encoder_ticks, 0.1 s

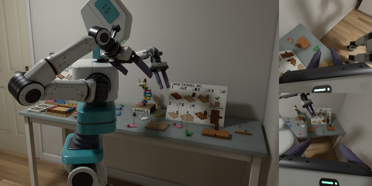R joints 81 137 -16 141 -14 67 -14, 217 -212 1269, 61 52 -60, 66 -75 3, 128. L joints 102 70 -84 105 -62 76 -34, 467 235 1107, 20 -54 -81, -94 -35 0, 41. Torso joints 384. Base. Camera 55 -1249 1435, 16 96 -24, 99 -16 1
2966,3608,1869,3653,1885,2813,1890,128,3209,2848,1088,3239,1341,2908,1664,41,384,0,0,2048

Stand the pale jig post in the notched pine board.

2964,3607,1866,3652,1883,2811,1889,128,3209,2843,1087,3235,1340,2910,1664,41,384,-15,0,2076
